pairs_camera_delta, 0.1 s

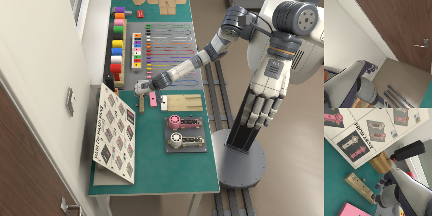R -115 -70 1651, -10 29 95, -100 -1 -10, 6, tips 15 32 125, 16 62 126, 6 44 74, -10 41 66, -21 39 59. L 228 -9 743, -2 60 80, 41 -72 55, 96, tips 15 12 123, 21 -106 124, 4 -106 125, -13 -107 122, -28 -104 102. Base. Camera 1342, 2 -60 -80

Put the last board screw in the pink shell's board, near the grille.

R: position x=-1 y=+4 z=+6 grip=-1 thumb thumb_x=+0 thumb_y=+0 thumb_z=+0 index index_x=+0 index_y=+0 index_z=+0 middle middle_x=-1 middle_y=+0 middle_z=+0 ring ring_x=+0 ring_y=-1 ring_z=-1 little little_x=+0 little_y=+0 little_z=+0 | L: position x=+0 y=+0 z=+0 | base forward=+0 left=+0 turn_left=+0.0
